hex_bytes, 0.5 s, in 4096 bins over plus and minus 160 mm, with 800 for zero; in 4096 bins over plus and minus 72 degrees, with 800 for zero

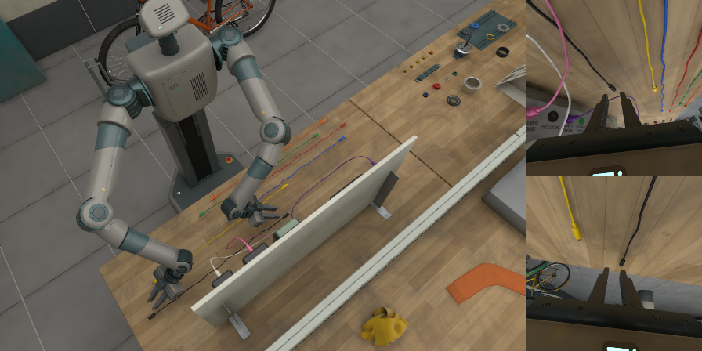R -471 1455 235, -56 71 -44, 63 1 -78, 26. L 16 1454 612, 66 71 23, -32 0 95, 28. Base. Camera 2341, -2 88 48, 100 3 0

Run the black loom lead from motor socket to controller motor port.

80882982B800800800CCC8077FF8287FF7FA7FCC8C800800800
